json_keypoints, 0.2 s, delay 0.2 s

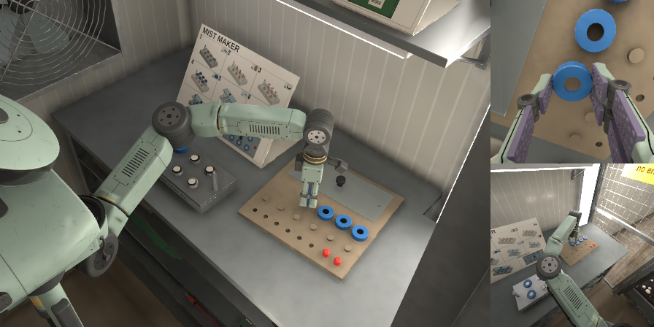R 778 -214 58, 1 0 -100, -84 -54 -1, 42. Camera 33 -721 1074, 49 50 -71, 71 -70 0
{"arm": {"points": [777.2, -214.6, 178.3, 804.0, -197.4, 58.5, 751.7, -231.1, 58.1]}}

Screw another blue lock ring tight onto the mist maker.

{"arm": {"points": [758.2, -159.1, 232.9, 773.0, -135.1, 112.9, 742.3, -182.8, 112.9]}}
